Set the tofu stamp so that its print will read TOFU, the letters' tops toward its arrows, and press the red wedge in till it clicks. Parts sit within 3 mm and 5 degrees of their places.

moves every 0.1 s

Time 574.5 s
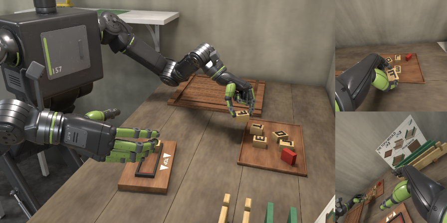C526 R481575387567523571570512430096t515488623i521606624m504606625r487607622l472604602e374607393 L554607467509587451400507494021t515478624i514429625m506455563r490457556l478458550e503605553

L440497477500506498500
L440498477500506498500
L440500477500505498500
L441502477500505498500e491512475
L441503478500505498500e489512473
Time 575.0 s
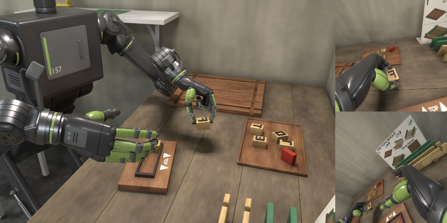C526 R481575387567523571570512430096t515488623i521606624m504606625r487607622l472604602e374607393 L522607454508587451401511504021t516478624i514429625m506455563r490457556l478458550e498612542

L442504479500505498500e486512471
L445505479500505498500e485512471
L449505480499504498500e484510471
L457504484499503499500e485508475
L465504488500503499500
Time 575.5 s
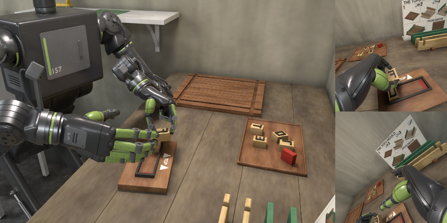C526 R481575387567523571570512430096t515488623i521606624m504606625r487607622l472604602e374607393 L494610443508586449402515511021t516478624i514429625m506455563r490457556l478458550e490618527

L477506493
L487508497500502500500t500479495r499500500
L495506499
hold
L500498503500500500500
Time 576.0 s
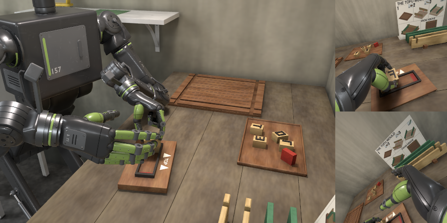C526 R481576386567523571570512430096t515488623i521606624m504606625r487607622l472604602e374607393 L487612440508586449402517513021t514478624i514429625m506455563r490457556l478458550e487619525

hold
hold
hold
hold
L500499501500500500500
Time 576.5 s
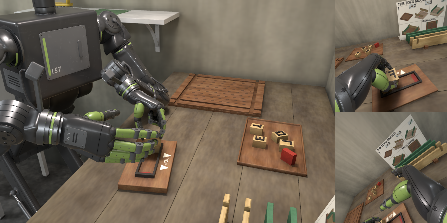C526 R481575387567523571570512430096t515488623i521606624m504606625r487607622l472604602e374607393 L488611440508586449402517513021t514478624i514429625m506455563r490457556l478458550e487619524

Le504497499
Le508494499
Le510492500
hold
Lt502479495
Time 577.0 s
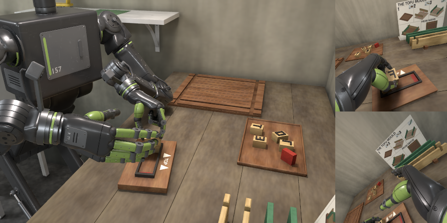C526 R481575387567523571570512430096t515488623i521606624m504606625r487607622l472604602e374607393 L488611440508586449402517513021t514478624i514429625m506455563r490457556l478458550e490616524

hold
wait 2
R500497501
R500493501e500495500 L500500501e499496504
R500489502e500490500 Le498492507
R500485502e500486501 Le497490510
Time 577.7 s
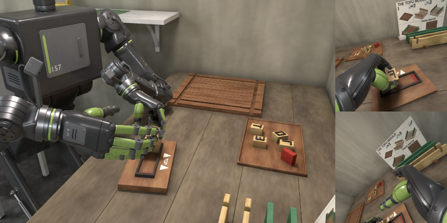C526 R481573387567523571570512430096t515488623i521606624m504606625r487607622l472604602e374605392 L488611440508586449402517513021t514478624i514429625m506455563r490457556l478458550e490615525

R500484502e500484501 Le496488511
R500482501e500482500 Le496487511
R499482501e500483500 Le497487510
R499483501e500484500 Le497488509
R500486502e500487500 Le498489507
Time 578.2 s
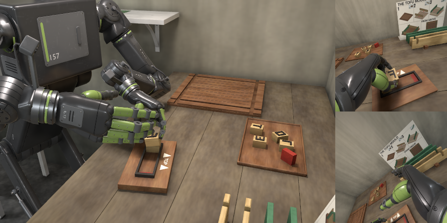C526 R481564387567523571570512430096t515488623i521606624m504606625r487607622l472604602e374596393 L488611440508586449402517513021t514478624i514429625m506455563r490457556l478458550e488608531

R500490502e500491500 L499498502
hold
hold
L500499501
hold
hold
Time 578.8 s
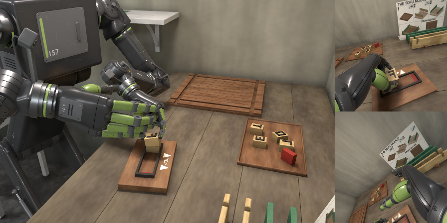C526 R481562387567523571570512430096t515488623i521606624m504606625r487607622l472604602e374593393 L488611440508586449402517513021t514478624i514429625m506455563r490457556l478458550e488606532

L499504500
L498509498
L497511497500500501500t503479495
L497510498
L498510499
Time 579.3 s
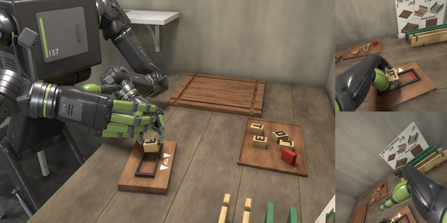C526 R481562387567523571570512430096t515488623i521606624m504606625r487607622l472604602e374593393 L487616439508586449402516513021t515478624i514429625m506455563r490457556l478458550e486607532

L499509500
L499507502
L499505502
L498503502
L497501502501499500500
